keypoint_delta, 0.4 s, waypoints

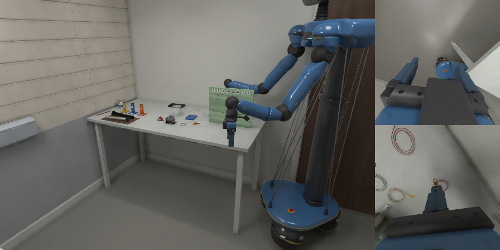R 365 640 2125, 9 99 10, 88 -13 46, 2. L 232 582 1261, 0 100 0, 9 0 100, 94. Base. Camera 716, -1 36 93, 100 2 0

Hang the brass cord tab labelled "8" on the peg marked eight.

R539398460497474595491472584 L500500500 B500500500
